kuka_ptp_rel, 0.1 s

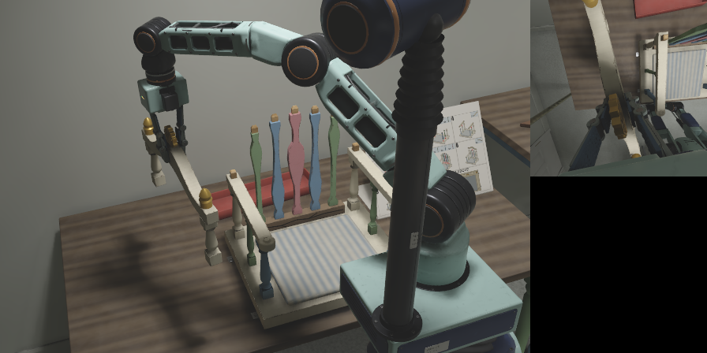R joints -32 45 19 52 -14 85 38, 504 410 418, 0 -1 -100, 16 -99 1, 28. Torso joints 427. Base. Camera -749 570 1169, 79 -24 -56, -32 -95 -5

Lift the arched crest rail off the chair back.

PTP_REL {A1 0.90, A2 0.63, A3 1.16, A4 3.07, A5 -1.19, A6 -3.42, A7 0.74}
GRIP(1.5)
